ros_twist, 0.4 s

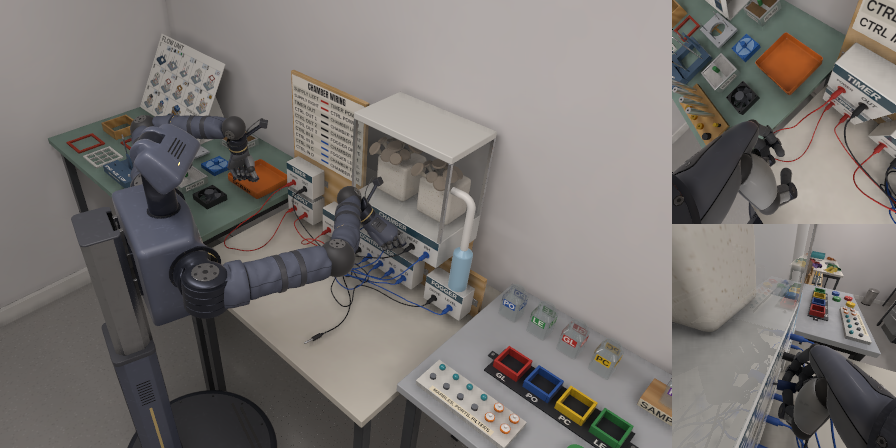R 705 -69 979, 45 11 -88, 24 -97 0, 0, tips 12 37 104, 18 58 108, 7 45 63, -10 43 56, -22 42 51. L 408 337 1058, 18 -50 -85, 0 -86 50, 9, tips 18 -30 106, 18 -64 108, 7 -44 74, -10 -40 66, -21 -39 60. Base. Camera -143 -1208 2133, 39 69 -61, 88 -48 1

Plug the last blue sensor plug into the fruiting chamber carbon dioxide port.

right_twist: {linear: {x: -0.025, y: -0.005, z: 0.001}, angular: {x: -0.03, y: 0.06, z: 0.01}}
right_gripper: {position: 0.011}
right_thumb: {thumb_x: -0.004, thumb_y: -0.070, thumb_z: 0.033}
right_index: {index_x: -0.015, index_y: 0.070, index_z: 0.033}
right_middle: {middle_x: 0.000, middle_y: -0.002, middle_z: 0.020}
right_ring: {ring_x: 0.000, ring_y: -0.005, ring_z: 0.020}
right_little: {little_x: 0.002, little_y: -0.003, little_z: 0.018}
left_twist: {linear: {x: 0.000, y: 0.000, z: 0.000}, angular: {x: 0.00, y: 0.00, z: 0.00}}
left_gripper: {position: 0.008}
left_thumb: {thumb_x: 0.000, thumb_y: 0.000, thumb_z: 0.000}
left_index: {index_x: 0.000, index_y: 0.000, index_z: 0.000}
left_middle: {middle_x: 0.000, middle_y: 0.000, middle_z: 0.000}
left_ring: {ring_x: 0.000, ring_y: 0.000, ring_z: 0.000}
left_little: {little_x: 0.000, little_y: 0.000, little_z: 0.000}
cmd_vel: {linear: {x: 0.001, y: 0.000}, angular: {z: 0.002}}
